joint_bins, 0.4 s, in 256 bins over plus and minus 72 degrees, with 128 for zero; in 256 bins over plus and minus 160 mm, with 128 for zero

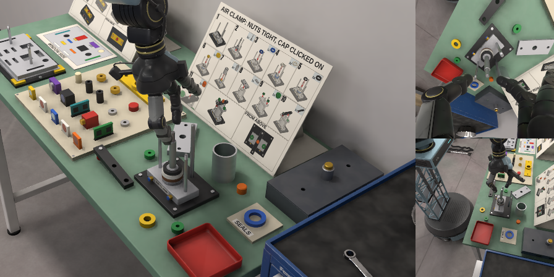R joints 42 25 31 121 -40 32 -21, 618 -195 191, 15 -17 -97, 77 64 0, 50, tips 0 -38 176, 30 124 158, 0 36 178, -30 123 159. Torso joints 570. Base. Camera -7 -1116 981, 50 63 -60, 80 -60 4

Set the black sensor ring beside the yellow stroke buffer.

113 139 112 129 112 117 152 85 128 128 128 128 128 128 128 128 128 128 128 128 128 128 128 128
